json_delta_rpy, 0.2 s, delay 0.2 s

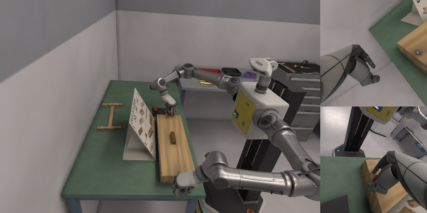R 544 -210 81, 0 -3 -100, -71 70 -2, 20, tips 14 25 134, 16 76 135, 7 47 80, -11 43 71. L 598 478 104, 0 0 -100, -100 8 0, 14, tips 15 -29 134, 16 -72 135, 7 -47 80, -11 -43 71. Base. Camera 799 1021 866, -12 -85 -51, -99 10 7

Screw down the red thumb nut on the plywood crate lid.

{"right": {"position": {"x": -0.7, "y": 0.8, "z": -0.1}, "rotation": {"roll": 0.0, "pitch": 0.3, "yaw": 13.4}}}
